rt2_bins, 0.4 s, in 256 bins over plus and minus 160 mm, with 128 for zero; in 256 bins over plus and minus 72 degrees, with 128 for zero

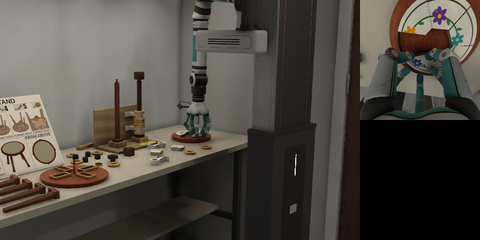R 445 -118 797, 1 0 -100, -57 -82 0, 47, tips 0 -33 147, 31 -10 146, 18 24 146, -19 26 146, -31 -10 146. Camera -1083 1571 1260, 69 -70 -17, -71 -70 1

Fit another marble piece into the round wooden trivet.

0 128 128 129 128 128 128 161 128 128 128 128 128 128 128 128 128 128 128 128 128 128 128
